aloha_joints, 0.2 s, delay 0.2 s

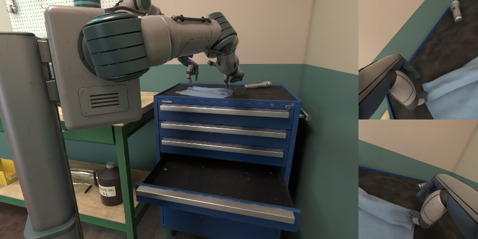R joints 100 -15 53 43 -102 -14 84, 711 251 450, 25 49 -83, 87 27 42, 20, tips 15 21 122, 15 75 123, 6 37 87, -9 31 78, -19 32 70. L joints 138 19 -24 79 37 -20 -30, 642 495 451, 8 2 -100, -93 -35 -8, 20, tips 15 -20 121, 15 -75 123, 6 -37 87, -9 -32 79, -18 -32 70. Torso joints 833. Camera -15 -597 606, 43 85 -30, 89 -46 -2
[2.410, 0.325, -0.419, 1.370, 0.639, -0.355, -0.522, 0.22, 0.015, -0.020, 0.121, 0.015, -0.075, 0.123, 0.006, -0.037, 0.087, -0.009, -0.032, 0.079, -0.018, -0.032, 0.070, 1.750, -0.255, 0.925, 0.748, -1.786, -0.245, 1.463, 0.21, 0.015, 0.021, 0.122, 0.015, 0.075, 0.123, 0.006, 0.037, 0.087, -0.009, 0.031, 0.078, -0.019, 0.032, 0.070, 0.833]

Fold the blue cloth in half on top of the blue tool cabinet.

[2.472, 0.289, -0.438, 1.439, 0.638, -0.356, -0.512, 0.22, 0.015, -0.020, 0.122, 0.015, -0.075, 0.123, 0.006, -0.037, 0.087, -0.009, -0.031, 0.078, -0.017, -0.033, 0.070, 1.817, -0.173, 0.963, 0.904, -1.954, -0.287, 1.647, 0.22, 0.015, 0.020, 0.122, 0.015, 0.075, 0.123, 0.006, 0.036, 0.086, -0.009, 0.031, 0.077, -0.018, 0.032, 0.071, 0.833]
